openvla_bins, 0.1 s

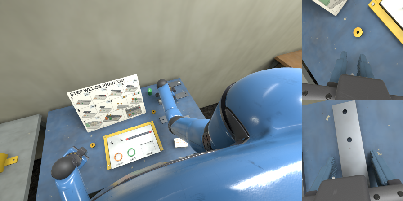R 184 -31 1007, 50 33 80, 34 78 -53, 68. L -366 277 670, -24 15 96, 75 66 8, 24. Base. Head -29 56. Camera 832, 0 -56 -83

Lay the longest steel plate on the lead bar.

128 128 128 128 128 128 75 128 128 128 128 128 128 64 128 128 128 128 128
